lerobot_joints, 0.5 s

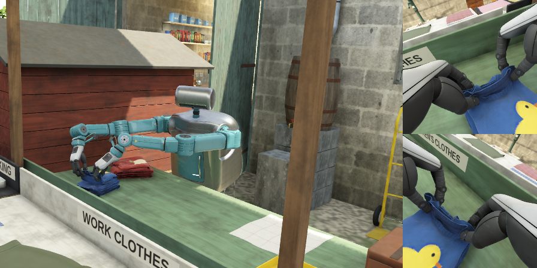R joints 100 21 -69 35 96 -70 -5, 725 -186 82, -25 31 -92, 92 36 -13, 4, tips 15 38 124, 17 57 125, 4 56 124. L joints 104 -6 -85 45 68 -60 71, 703 -94 83, -6 -40 -92, -99 -12 12, 4, tips 15 -39 123, 22 -57 125, 4 -58 124. Torso joints 167. Base. Camera 1822 1481 718, -75 -63 -20, -66 75 6
{"right_j1.pos": 99.9, "right_j2.pos": 21.5, "right_j3.pos": -69.1, "right_j4.pos": 34.6, "right_j5.pos": 96.2, "right_j6.pos": -69.8, "right_j7.pos": -4.6, "right_grip.pos": 4, "right_thumb_x.pos": 14.5, "right_thumb_y.pos": 37.8, "right_thumb_z.pos": 123.6, "right_index_x.pos": 17.4, "right_index_y.pos": 56.8, "right_index_z.pos": 124.9, "right_middle_x.pos": 4.0, "right_middle_y.pos": 56.2, "right_middle_z.pos": 124.2, "left_j1.pos": 103.8, "left_j2.pos": -6.0, "left_j3.pos": -85.2, "left_j4.pos": 44.6, "left_j5.pos": 67.9, "left_j6.pos": -60.0, "left_j7.pos": 70.7, "left_grip.pos": 4, "left_thumb_x.pos": 14.8, "left_thumb_y.pos": -38.7, "left_thumb_z.pos": 123.3, "left_index_x.pos": 21.6, "left_index_y.pos": -56.7, "left_index_z.pos": 124.5, "left_middle_x.pos": 4.3, "left_middle_y.pos": -58.3, "left_middle_z.pos": 124.3, "t1.pos": 167.4, "forward.pos": 0.0, "left.pos": 0.0, "turn_left.pos": 0.0}

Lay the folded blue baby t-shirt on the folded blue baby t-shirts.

{"right_j1.pos": 99.3, "right_j2.pos": 18.8, "right_j3.pos": -68.5, "right_j4.pos": 29.3, "right_j5.pos": 96.2, "right_j6.pos": -69.1, "right_j7.pos": -8.0, "right_grip.pos": 0, "right_thumb_x.pos": 17.8, "right_thumb_y.pos": 63.2, "right_thumb_z.pos": 112.4, "right_index_x.pos": 19.4, "right_index_y.pos": 39.6, "right_index_z.pos": 117.6, "right_middle_x.pos": 4.5, "right_middle_y.pos": 49.2, "right_middle_z.pos": 120.9, "left_j1.pos": 102.4, "left_j2.pos": -7.5, "left_j3.pos": -84.9, "left_j4.pos": 40.4, "left_j5.pos": 68.2, "left_j6.pos": -58.5, "left_j7.pos": 67.5, "left_grip.pos": 0, "left_thumb_x.pos": 18.4, "left_thumb_y.pos": -61.9, "left_thumb_z.pos": 112.8, "left_index_x.pos": 20.1, "left_index_y.pos": -41.2, "left_index_z.pos": 117.7, "left_middle_x.pos": 4.5, "left_middle_y.pos": -51.9, "left_middle_z.pos": 121.4, "t1.pos": 167.4, "forward.pos": 0.0, "left.pos": -0.1, "turn_left.pos": 0.0}
